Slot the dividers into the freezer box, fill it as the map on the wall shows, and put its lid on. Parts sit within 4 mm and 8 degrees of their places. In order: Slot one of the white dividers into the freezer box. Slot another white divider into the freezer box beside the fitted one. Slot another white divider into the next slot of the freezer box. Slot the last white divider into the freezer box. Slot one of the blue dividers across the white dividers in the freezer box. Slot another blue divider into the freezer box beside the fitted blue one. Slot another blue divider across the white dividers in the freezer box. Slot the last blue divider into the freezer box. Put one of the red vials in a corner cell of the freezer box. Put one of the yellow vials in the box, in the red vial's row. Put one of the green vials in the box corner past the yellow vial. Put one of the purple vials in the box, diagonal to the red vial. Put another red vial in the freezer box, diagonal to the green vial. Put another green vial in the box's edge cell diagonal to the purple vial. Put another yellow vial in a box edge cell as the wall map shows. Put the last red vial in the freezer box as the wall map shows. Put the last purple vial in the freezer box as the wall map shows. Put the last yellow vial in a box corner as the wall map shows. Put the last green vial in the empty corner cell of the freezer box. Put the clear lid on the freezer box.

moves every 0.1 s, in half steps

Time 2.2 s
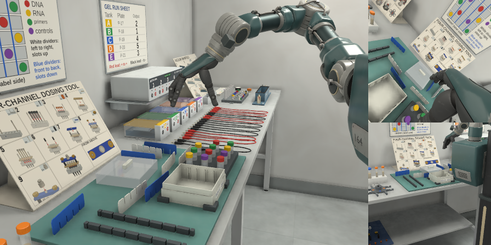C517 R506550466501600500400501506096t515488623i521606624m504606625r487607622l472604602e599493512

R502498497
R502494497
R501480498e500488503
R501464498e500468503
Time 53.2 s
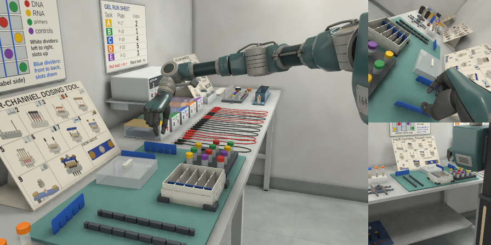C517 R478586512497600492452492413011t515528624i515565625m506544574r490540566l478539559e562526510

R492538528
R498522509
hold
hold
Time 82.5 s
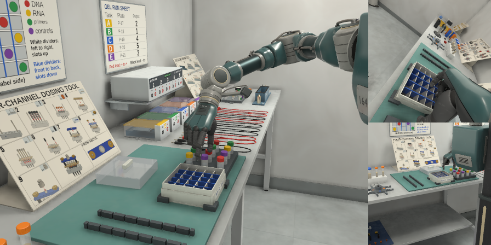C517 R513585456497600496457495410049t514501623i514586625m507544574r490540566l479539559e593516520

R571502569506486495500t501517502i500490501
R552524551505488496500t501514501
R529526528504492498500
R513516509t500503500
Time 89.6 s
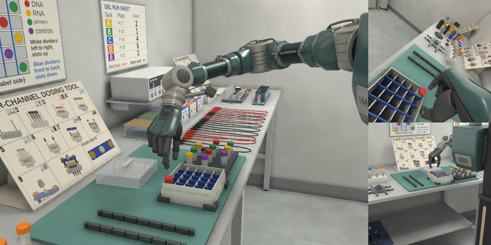C517 R492582444502600499466500406025t515519624i515576625m506543574r490540566l478540558e563523510

R537488602m500501501l501500501
R539498606502500501500
R538502604
R535508598l500499501
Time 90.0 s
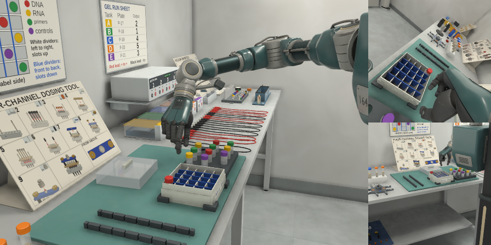C517 R498582464501600500466500406026t515519624i515576625m506544575r490540566l479540559e578520517

R531514587502500501500
R522522561e531490508
R514526538
R505518516l501500500
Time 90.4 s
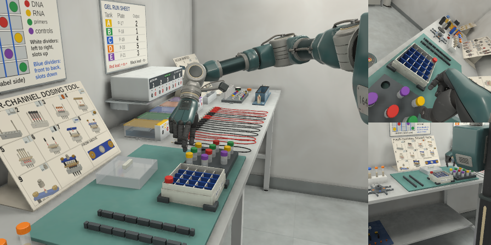C517 R503587478500600500466500406026t515519624i515576625m506544575r490540566l478539560e584519519

hold
hold
R502498497
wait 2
R502508497t500504500i500495500
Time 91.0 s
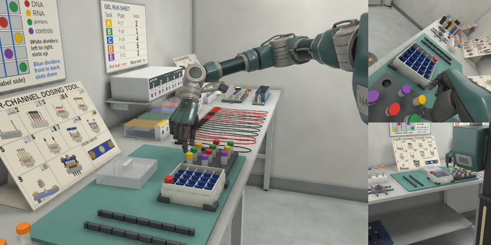C517 R503587478500600500466500406026t515519624i515576625m506544575r490540566l479539560e585519519

R502518497
R502526497t500504500i500495500
R501526498t500503500i500495500
R501520498t500503500i500495500
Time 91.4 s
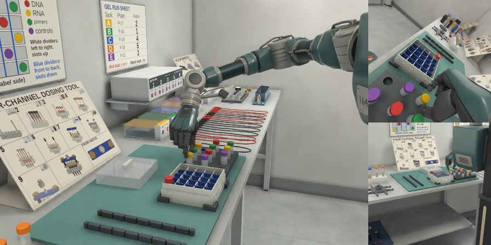C517 R503592478501600500466500406019t515523624i515570625m507544575r490540566l479539560e584520518

R501512498t500503500i500495500
R504506498t500503500i500495500
Rt500503500i500495500
Rt500503500i501494500
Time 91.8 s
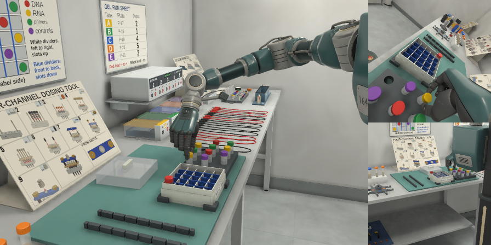C517 R503594478500600500466500406012t515527624i515563626m507544575r490540566l479539560e583521518

Rt500504500i501494500
Rt500501500i500498500
Rt500503499i500496498m500500499r500500499l500500499
Rt500508498i501492497m500500497r500500497l500500498
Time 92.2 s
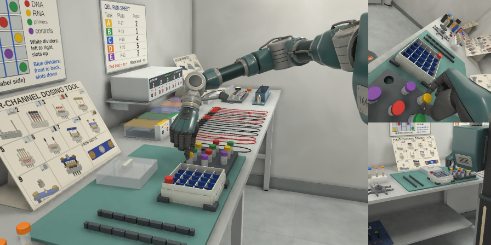C517 R503594478500600500466500406010t515527624i515561625m507544574r490540566l479539559e584521518

Rt501512497i502489496l501500497
R501494498m500500497r500500497
R501470498m500500497r500500497l501501497
R501440496i501489497m500500497r500500497
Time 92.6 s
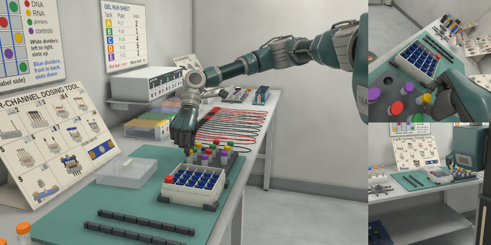C517 R503590479500600500466500406009t515528624i516560625m507544570r490540562l479539556e584520518

R497410483m500500497r500500497l500500498
R493398462503500500500m500500497r500500497l500500498
R482424427
R471466394503500500500m500500497r500501497l500501498e445502487
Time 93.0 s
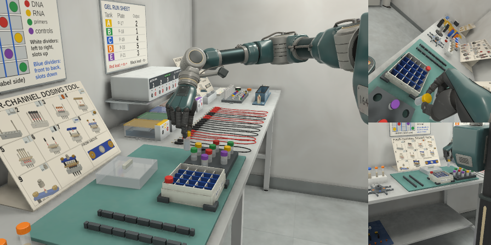C517 R501574472500600502466502406009t515528624i516560625m507544567r490540559l479540554e583517518

R465498378e430504481
R468512385502500501500m500500497l500501498e431510476
R478526415502500501500
R489534447m500501498r500501499l500501499
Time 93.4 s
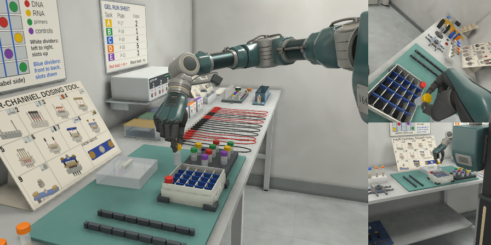C517 R494577448500600503466503406009t515528624i516560625m507544564r490541557l478541551e569519514

R495524476
hold
Rr499501499
hold
R502500497
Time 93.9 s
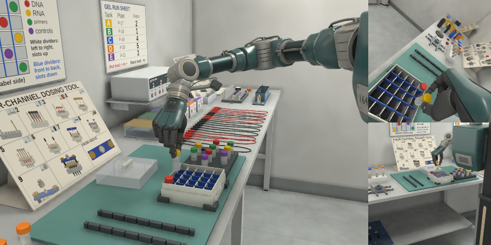C517 R494579447500600503466503406010t515528624i516560625m507545563r490542556l478542551e567521513

R504506498
R504514501498500499500
R504520501
R503520500
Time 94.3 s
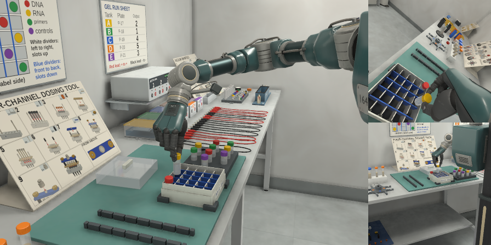C517 R494583447501600502466502406010t515528624i516560625m507545563r489542556l478542551e567522513

R502522497
R500524497
R501528498
R501530498
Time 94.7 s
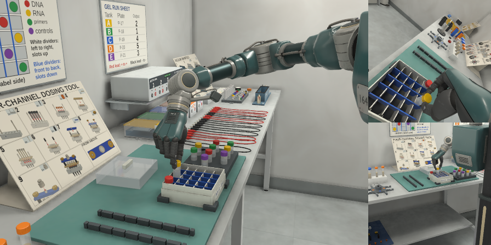C517 R494587447501600502466502406010t515528624i516560625m507545563r489542556l478542551e567524512

R502528497
R502524497
hold
hold
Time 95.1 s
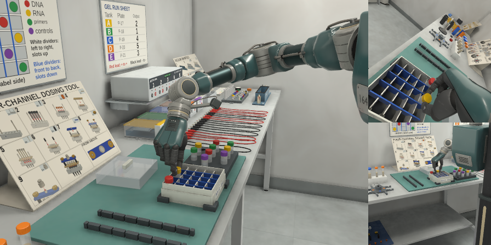C517 R494592447501600502466502406010t515528624i516560625m507545563r489542556l478542551e566526512

R501498498
hold
Rt502509498i501492498
R502500497t500503499i500497499
R502502497t500499500i500501500
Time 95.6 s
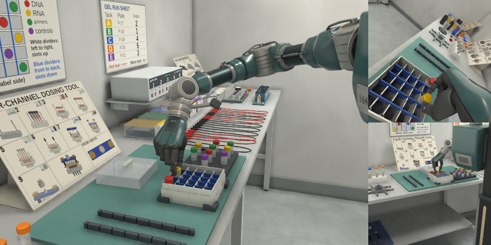C517 R494592447501600502466502406011t515527624i515561626m507545563r489542556l478542551e566526512

Rt500498500i500501500
R501500498t500498500i500502500
Rt500498500i500502500
Rt500495500i500507500m500500502r500499501l500499501
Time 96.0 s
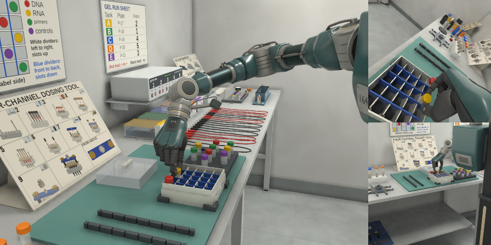C517 R494593447501600502466502406014t515525624i515563626m507545563r489542556l478542551e566526512

Rt500496500i500508500m500501504r501497503
Rt500498500m500499505r500498506l501498505
Rt500502500i500501499m499500506r500499505l501499504
R503480500t500497500i500505499m499499505l501498504
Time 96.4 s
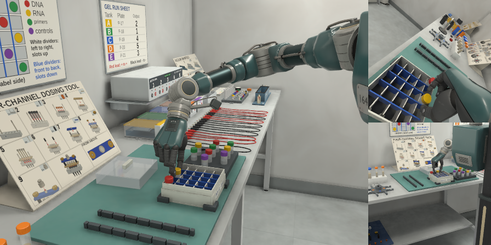C517 R494592447501600502466502406019t515523624i516570625m506545570r490540562l478540555e566526512

R505454504t500496500i500505500m500500502r500500502l500500504
R514442532m500500502r500500502
R527452575m500500502r500500502e551468525
R537472609m500499503r500500502l501500501
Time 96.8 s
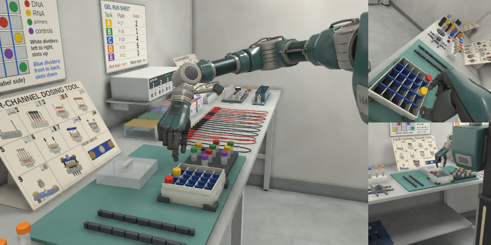C517 R497583457500600502466502406026t515519624i515575625m506545572r490540564l478539559e572521515

R541488624497500500500r500500502
R541500624
R540506618
R532516595
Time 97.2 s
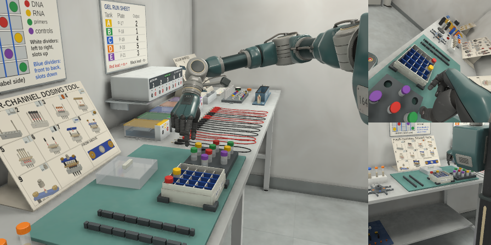C517 R504582480500600500466500406026t515518624i515575625m506544574r490540565l479539559e587518519

R523526564
R512524534
R506512512
hold
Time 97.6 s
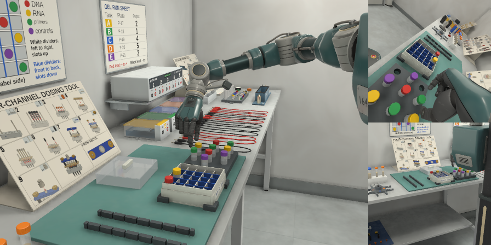C517 R507587489500600500466501406026t515518624i515575625m506544574r490540566l479539559e590518520

hold
hold
hold
R502508497t500503500i499497500
R502518497499502502500t500505500i499495500
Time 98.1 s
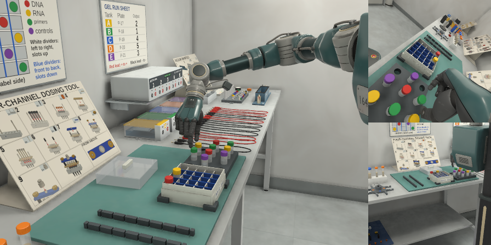C517 R507588489500600501466501406024t515520624i515574626m506544574r490540566l479539559e590518520

R502526497i500495500
R501526498t500504500i500494500
R501520498t500503500i500494500
R501514498500500500500t500503500i500494500
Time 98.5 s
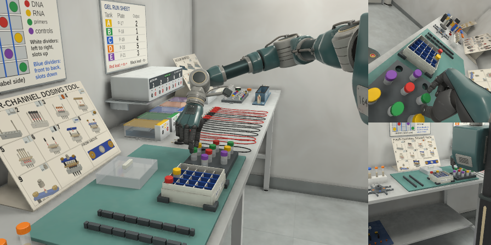C517 R507593489500600500466500406016t515524624i515567626m506544574r490540566l479539559e589519519

Rt500503500i500494500
Rt500503500i501494500
Rt500504500i501494500
Rt500504500i501494500
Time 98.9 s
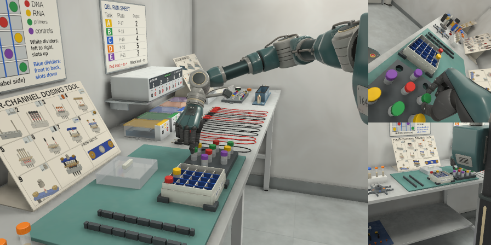C517 R507593489500600500466500406010t515527624i516561626m506544574r490540566l479539559e589519519

Rt500503500i500496499
Rt501507498i501492497m500500498r500501498l500500499
Rt501512496i502488495m500500497r500500497l500500497
Rt501512497i502489496l501500497
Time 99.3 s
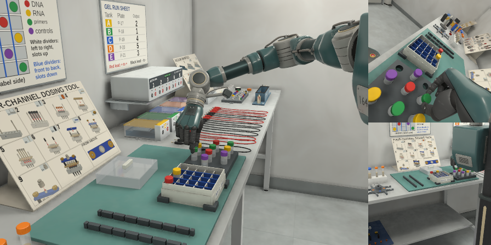C517 R507593489500600500466500406009t515527624i516560625m506544572r490540564l479539558e589519519

R501494498t501513497i502488496m500500497r500500497
R502470497m500500497r500500497l501501498
R501442496m500500497l500500498
R498412486m500500497r500500497l500500498
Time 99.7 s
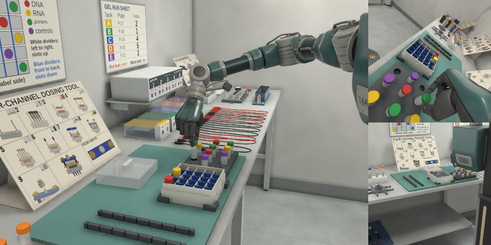C517 R507586489500600500465500406009t515528624i516560625m506544569r490540560l479540555e590518520

R494400468503500500500m500500497l500500498
R482424433
R473462398503498500500m500500497r500501498l500501498e459498495
R468496382503498500500
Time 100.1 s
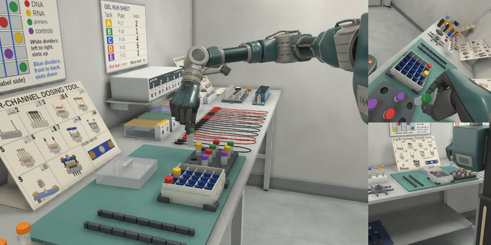C517 R503573477500600502466502406009t515528624i516560625m507544566r490540558l479540553e587516519

R468512388
R479526417502500501500t502512497m500501498r500501499l500501499
R488530449
R497522478
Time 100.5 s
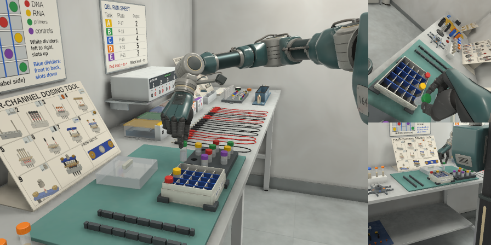C517 R498578459500600503466503406009t515528624i516560625m507545563r490541557l478541551e577519516

R502510491r499501499
hold
hold
R501506498501500498500
